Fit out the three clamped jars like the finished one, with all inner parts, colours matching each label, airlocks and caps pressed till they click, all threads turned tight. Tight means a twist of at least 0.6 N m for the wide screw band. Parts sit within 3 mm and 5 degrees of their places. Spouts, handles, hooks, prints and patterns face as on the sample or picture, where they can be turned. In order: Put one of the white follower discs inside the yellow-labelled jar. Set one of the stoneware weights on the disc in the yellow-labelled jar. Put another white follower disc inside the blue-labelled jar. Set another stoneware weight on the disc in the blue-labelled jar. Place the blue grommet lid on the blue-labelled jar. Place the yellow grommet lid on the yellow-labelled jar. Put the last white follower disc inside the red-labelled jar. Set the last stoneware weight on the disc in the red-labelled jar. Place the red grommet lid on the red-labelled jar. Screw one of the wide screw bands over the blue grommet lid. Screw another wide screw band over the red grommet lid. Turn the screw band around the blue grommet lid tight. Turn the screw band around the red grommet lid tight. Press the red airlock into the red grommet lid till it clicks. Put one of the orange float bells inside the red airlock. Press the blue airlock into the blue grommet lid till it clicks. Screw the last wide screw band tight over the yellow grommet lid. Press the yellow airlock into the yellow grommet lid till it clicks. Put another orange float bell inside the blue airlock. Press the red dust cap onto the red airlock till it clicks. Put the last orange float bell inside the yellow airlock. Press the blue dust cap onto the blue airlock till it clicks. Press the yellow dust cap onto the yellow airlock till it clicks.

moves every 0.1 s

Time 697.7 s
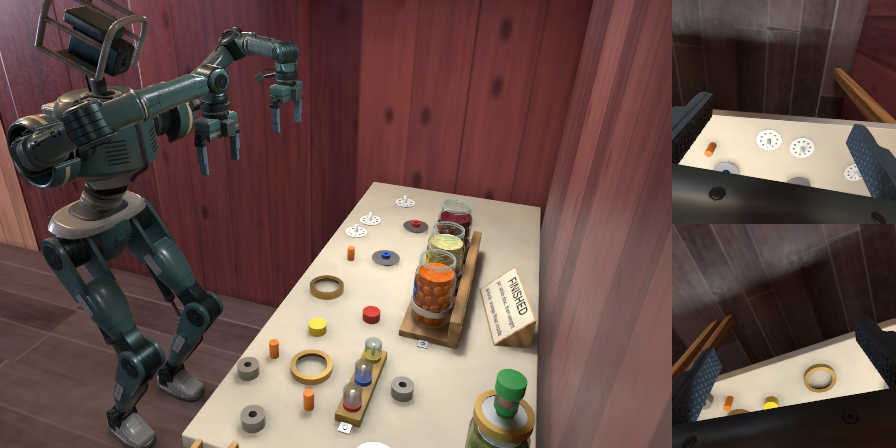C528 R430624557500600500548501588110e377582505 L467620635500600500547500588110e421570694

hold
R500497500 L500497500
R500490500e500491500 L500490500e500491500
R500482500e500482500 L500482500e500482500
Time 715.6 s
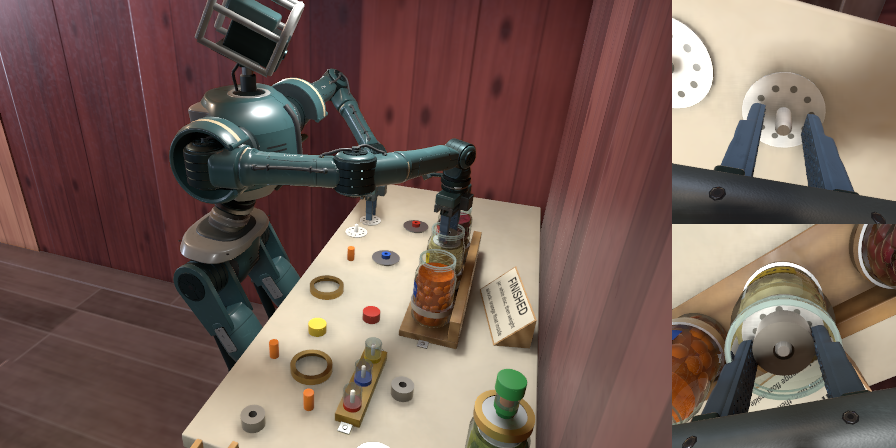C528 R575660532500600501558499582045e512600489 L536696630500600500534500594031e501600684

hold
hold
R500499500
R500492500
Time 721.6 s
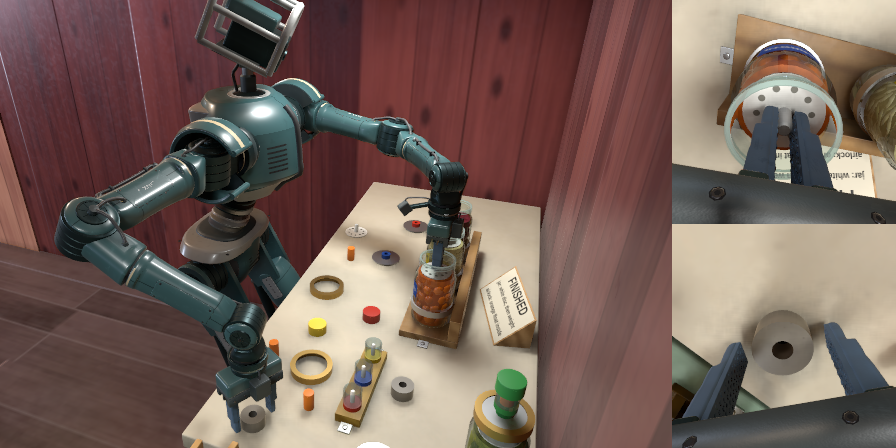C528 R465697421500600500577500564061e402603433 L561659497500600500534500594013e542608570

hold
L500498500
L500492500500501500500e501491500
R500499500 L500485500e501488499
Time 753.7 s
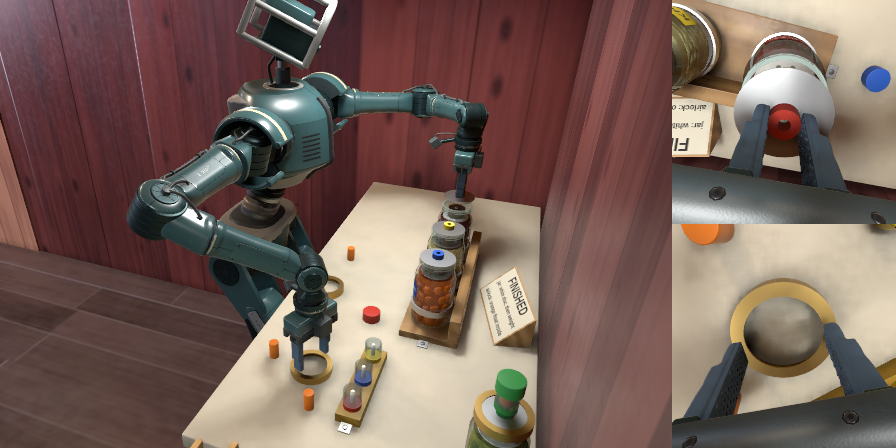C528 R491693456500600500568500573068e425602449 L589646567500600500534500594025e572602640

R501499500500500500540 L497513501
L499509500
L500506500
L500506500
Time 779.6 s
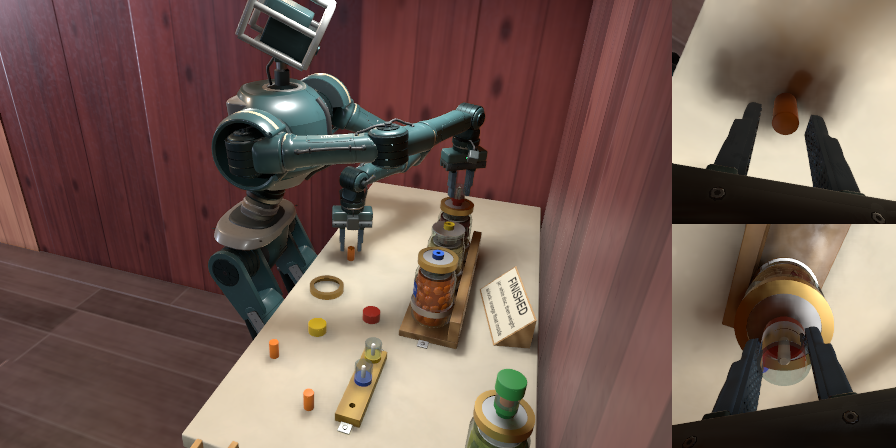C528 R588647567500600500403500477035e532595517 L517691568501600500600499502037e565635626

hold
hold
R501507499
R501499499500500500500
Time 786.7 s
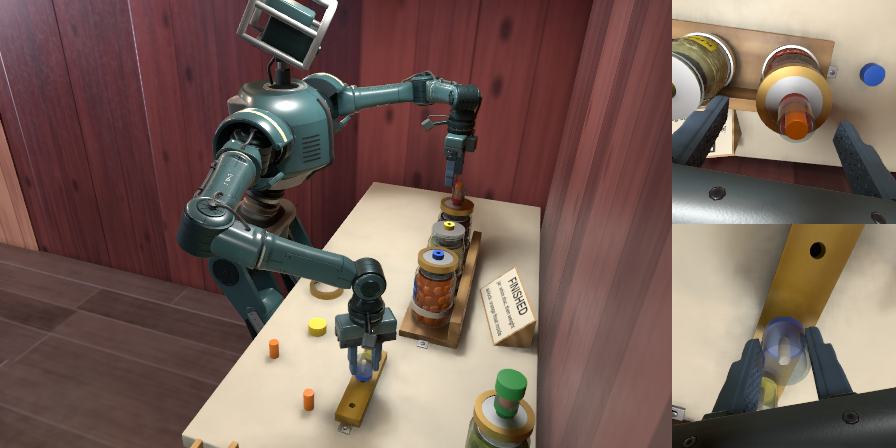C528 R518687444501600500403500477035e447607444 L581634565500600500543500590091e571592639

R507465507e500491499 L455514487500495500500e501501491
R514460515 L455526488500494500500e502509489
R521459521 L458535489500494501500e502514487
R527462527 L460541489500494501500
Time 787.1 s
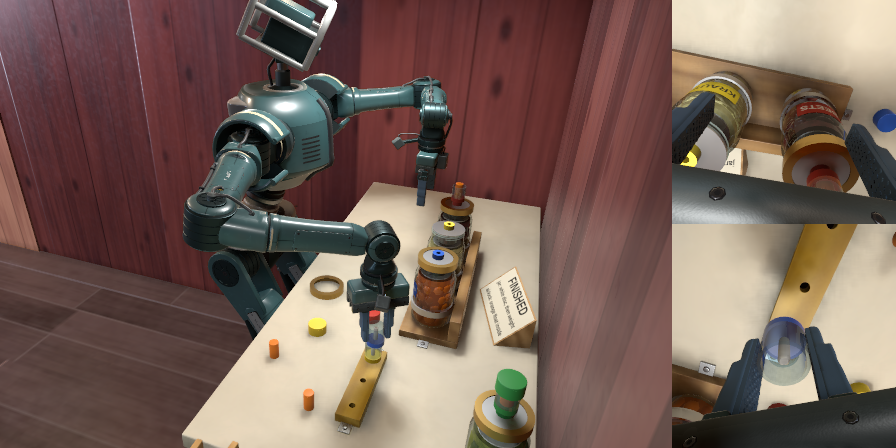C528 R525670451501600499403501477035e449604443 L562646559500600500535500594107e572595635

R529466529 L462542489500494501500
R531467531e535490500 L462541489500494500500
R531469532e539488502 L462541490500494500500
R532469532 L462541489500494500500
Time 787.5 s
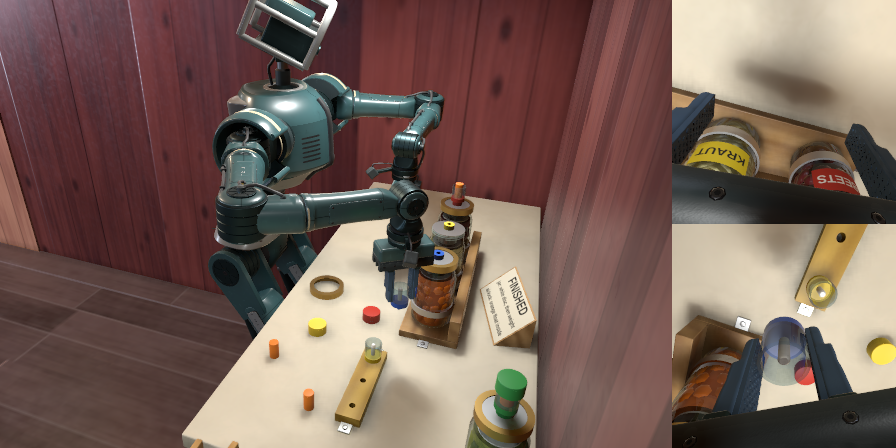C528 R537656465500600499403500477035e463601443 L546664554500600500526500596107e573603626

R532470532 L462542489500494501500
R532470532 L462541489499494501500
R532471533 L462541490499494500500
R534476535 L465538491500494500500
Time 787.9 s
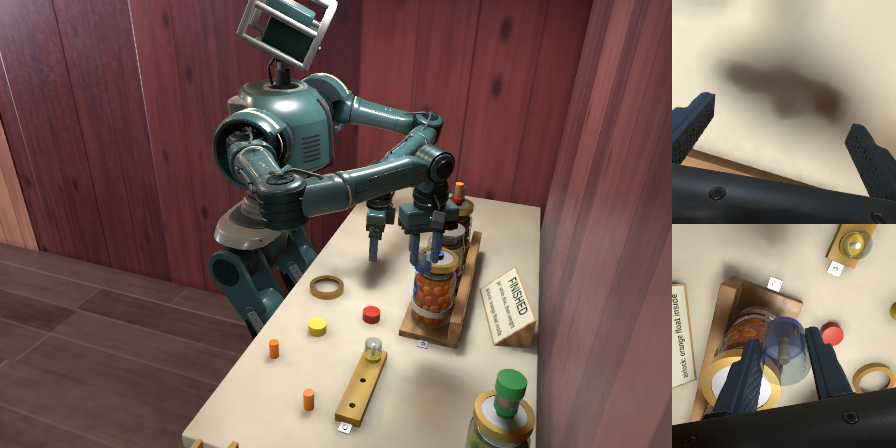C528 R551644479501600499403500477035e480596447 L530682549500600500518500598107e570615614

R536481536501500500500 L469534491500494500500
R537488536 L477525493500495500500
R538493538 L484517496500496500500
R538497539500500500500 L492509498
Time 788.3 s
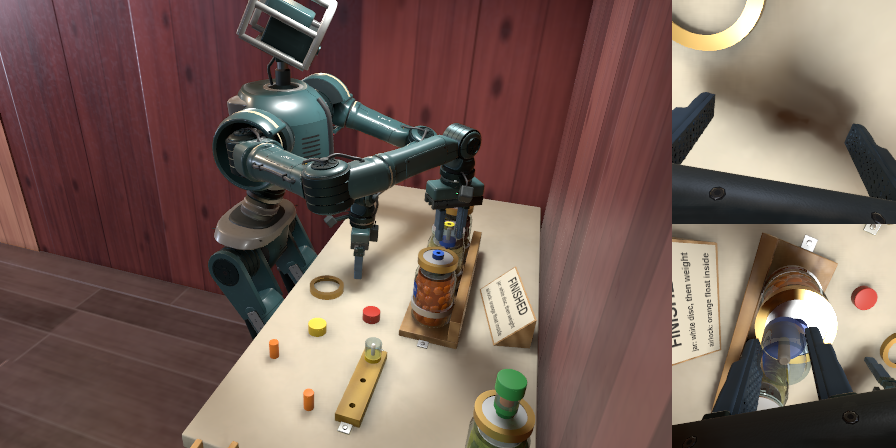C528 R567639495500600500403500477035e499593457 L521692546500600500511500599107e566624606

R538499538
R535500535
R530500530
R522499522
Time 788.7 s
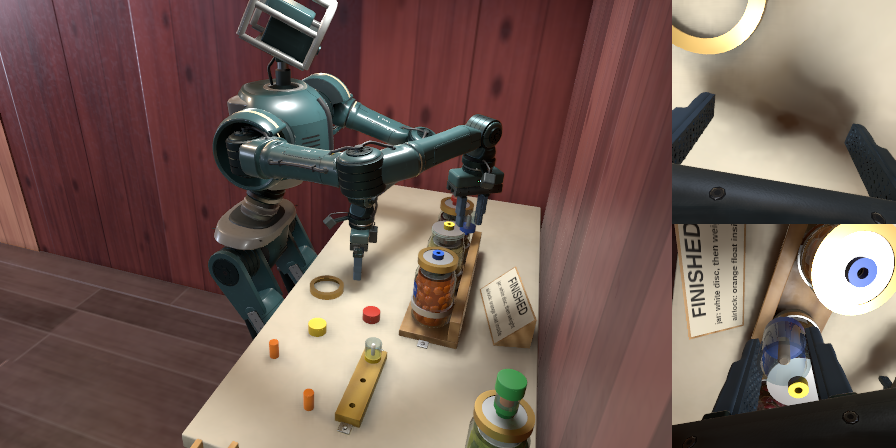C528 R580639510499600500403499477035e514592472 L521692546500600500511500599107e566624606

R515499515
R508500508
hold
hold
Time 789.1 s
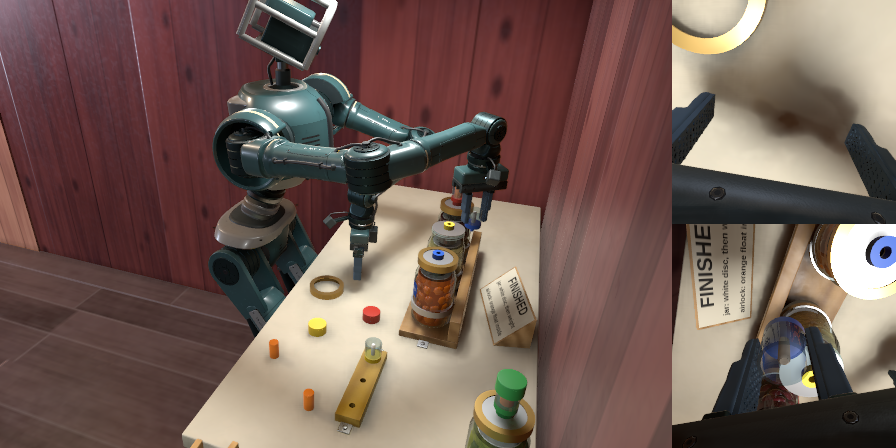C528 R583639513500600500403500477035e518592476 L521692546500600500511500599107e566624606

hold
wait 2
B497496500
B492488500
B487480500
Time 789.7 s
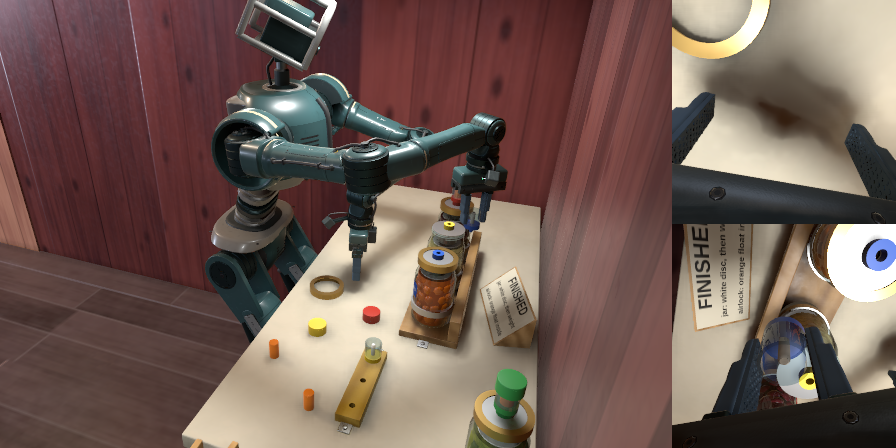C528 R582639512500600500403500477035e516592475 L520692545500600500511500599107e564624604

B483474500
B480470500
B479468500
B480470500
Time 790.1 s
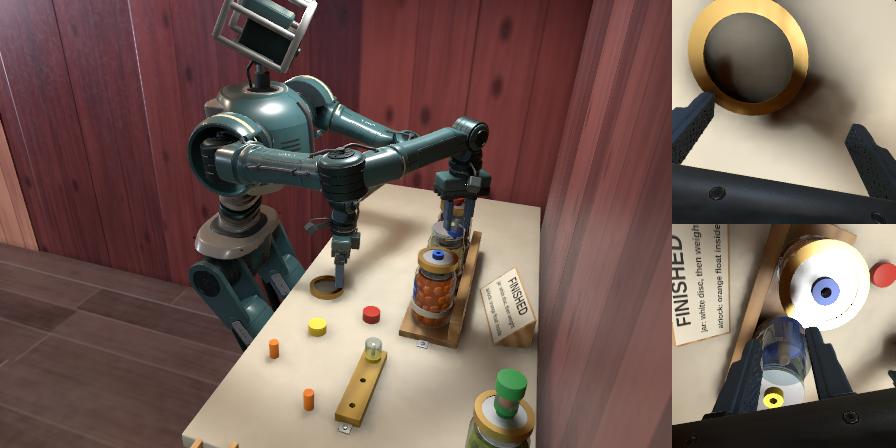C528 R570639503500600500403500477035e504592466 L507692536500600500511500599107e552624596

B483475500
B487481501
R501500501 B493489501
hold
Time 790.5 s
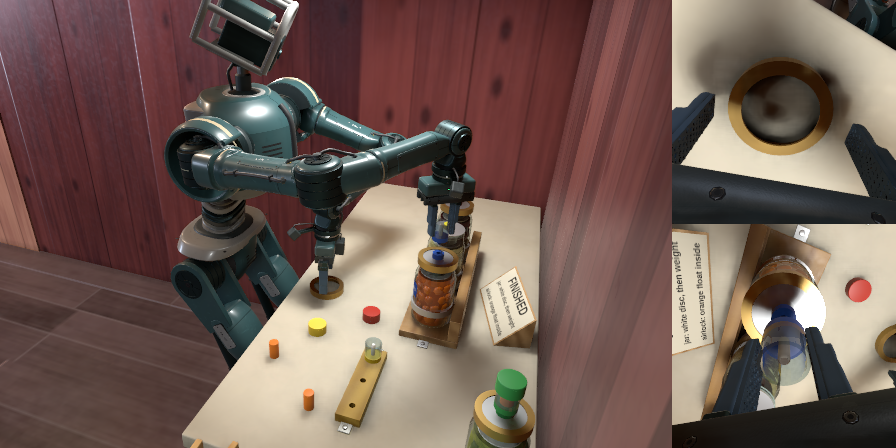C528 R561639496500600500403500477035e496592460 L499692530500600500511500599107e543624590

hold
hold
hold
hold
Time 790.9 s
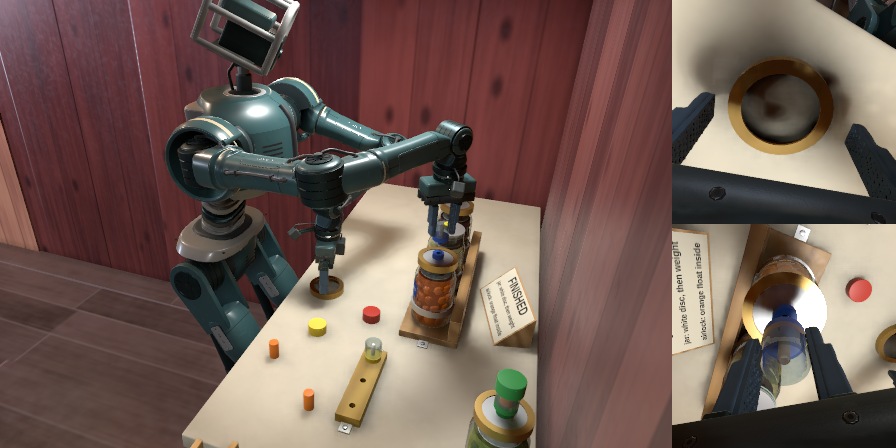C528 R561639497500600500403500477035e496592460 L499692530500600500511500599107e544624590

hold
hold
R500509500 L500505499
R500517500499500500500 L501510498
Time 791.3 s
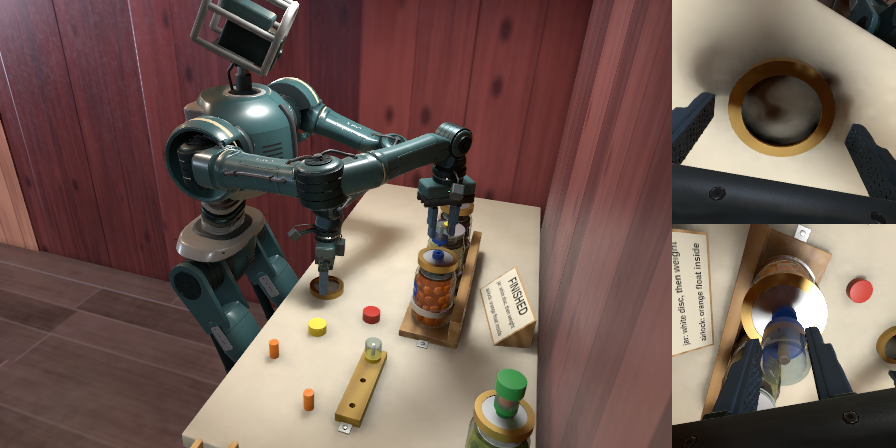C528 R561641497500600500403500477035e496593460 L499693530500600500511500599107e543625590

R500520499 L501512498
R500516500 L500511499
R500512500 L500510500
R500508500 L500507500
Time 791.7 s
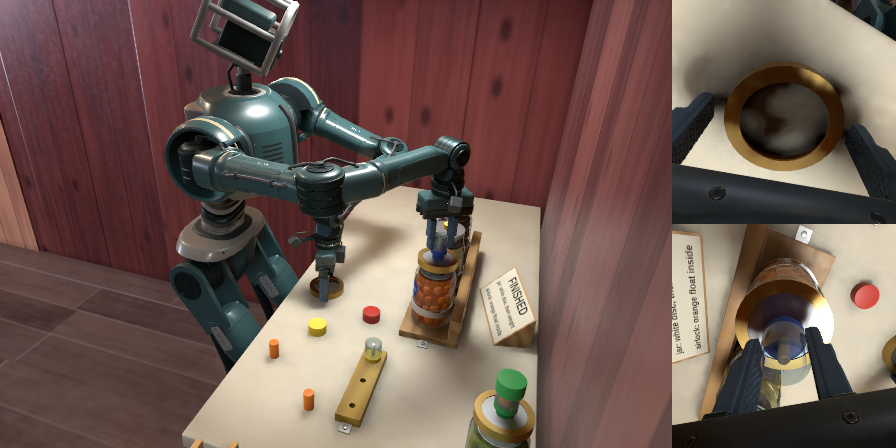C528 R561647497500600499403500477035e496596460 L500698530500600500510500599107e542627590

R500504500 L500503500
R500503500 L500501500
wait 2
R500508500
R500513500
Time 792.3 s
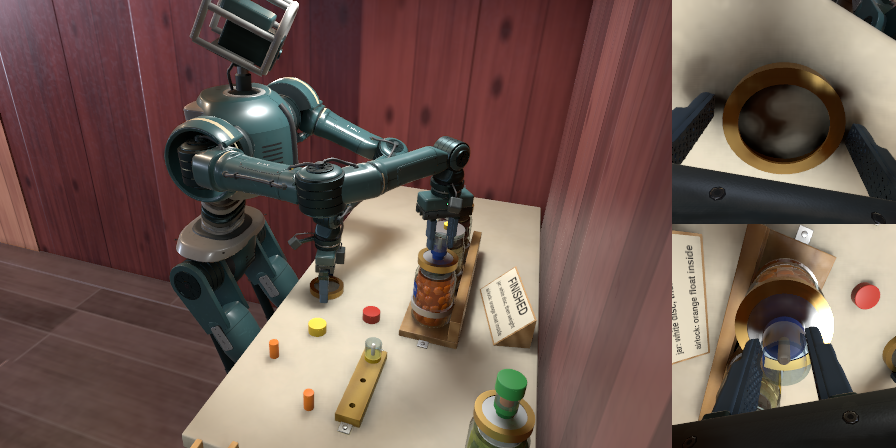C528 R561647497500600499403500477035e496596460 L499698530500600500511500599107e542628590

R500518500
R500522500
hold
R500522500
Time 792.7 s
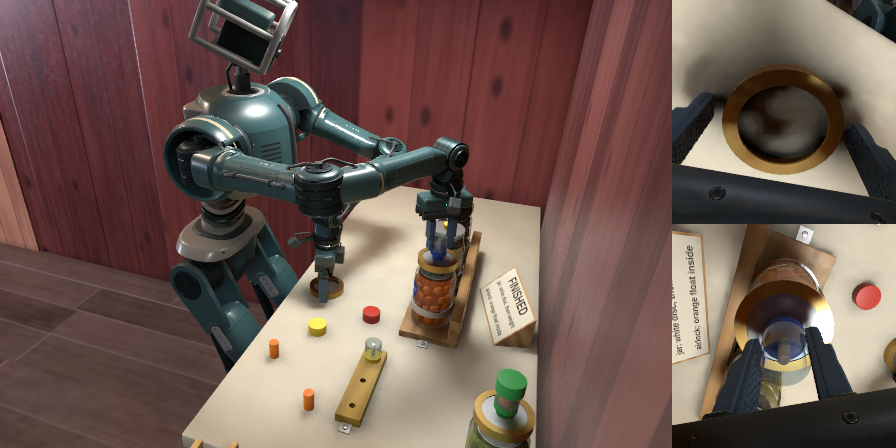C528 R561648497501600499403501477035e496597460 L499698530500600500511500599107e542628590

hold
hold
R500513500
R500506500
R500501500
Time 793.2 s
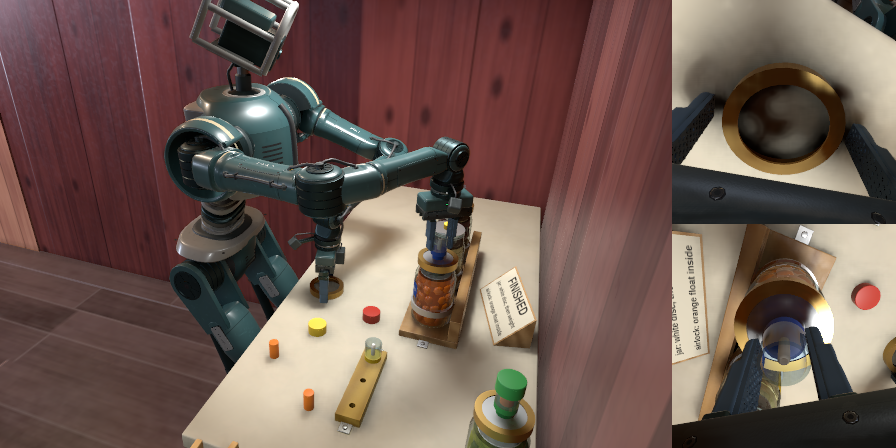C528 R561648497500600499403500477035e496596460 L499698530500600500511500599107e542628590

R500498500
R500497500
hold
hold
R500497500500500500519 L500500500500499500473
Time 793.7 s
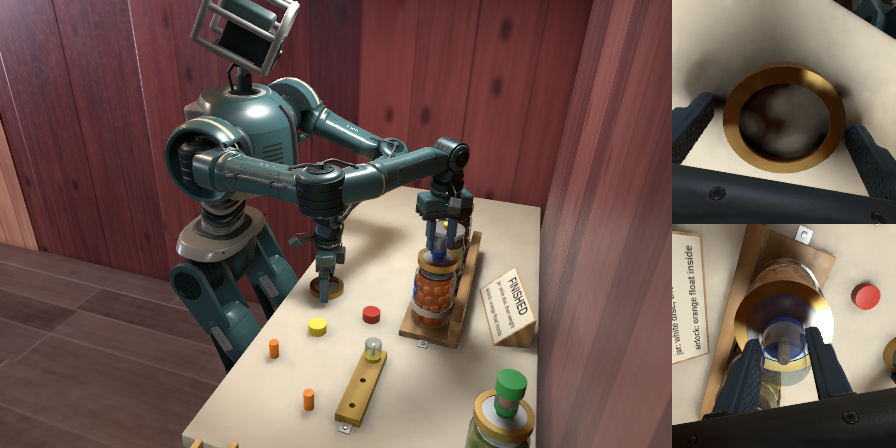C528 R561648497500600499403500477036e496596460 L500698530500600500510500599107e542628590

hold
L500501500500499500500
hold
hold
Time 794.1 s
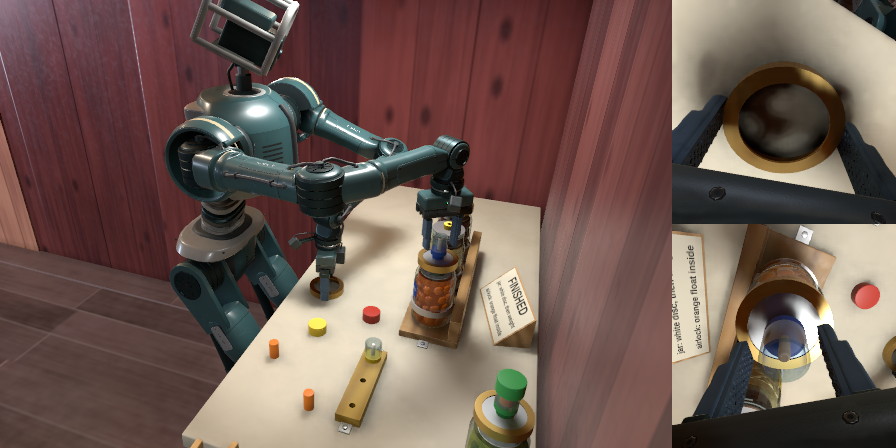C528 R561647497501600499403500477054e496596460 L500698530500600500509500600089e542628590

R500500500 L500500500
R500494500 L500494500
R500486500 L501486500500499500500
R499480499 L507478500500493500500
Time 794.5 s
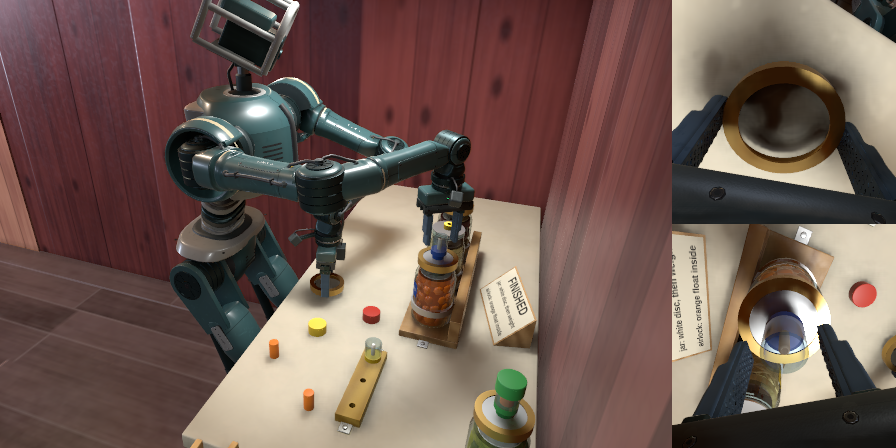C528 R561643497500600499403500477054e496595460 L500694530500600500508500600089e543627590

R497478497 L515474500500487500500
R490483491 L525469500500483500500e509483513
R482490484 L531467500500482500500e510479515
R473498475 L536466500500482500500
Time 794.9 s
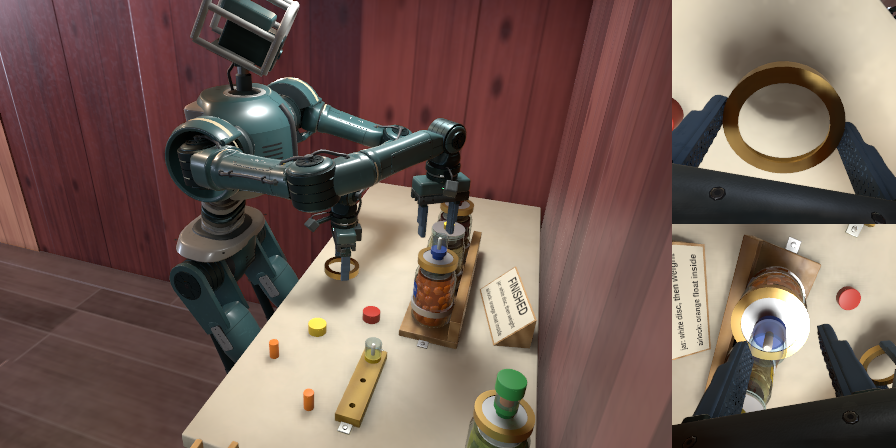C528 R556637491501600499403500477054e493591456 L511681530500600500483500598089e546620595

R468505470 L538466500501482500500
R468518470 L538466500501482500500
R470529472 L538466500500481499500
R474537475 L538466500500481499500
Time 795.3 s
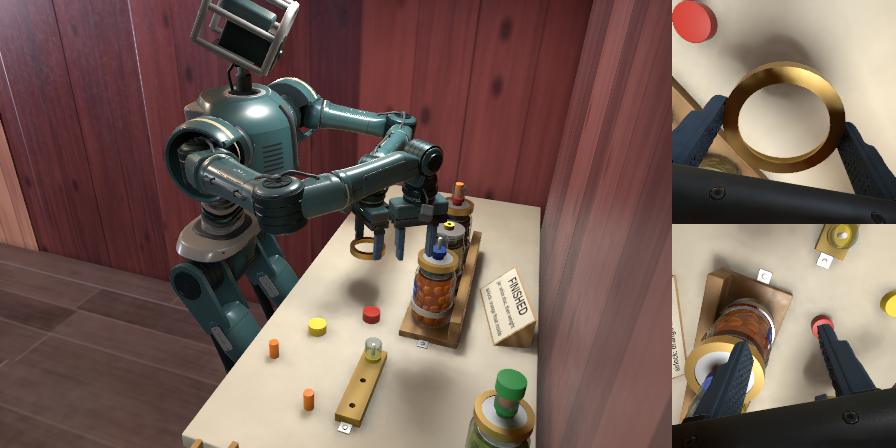C528 R543645479501600499403500477054e480595443 L527666531500600500457500590089e549612602

R476540478 L538466500500482500500
R477542479 L539466500500482500500
R478542479 L539467500500482499500e502479506
R477542478501500500500e474513488 L541470500500482499500
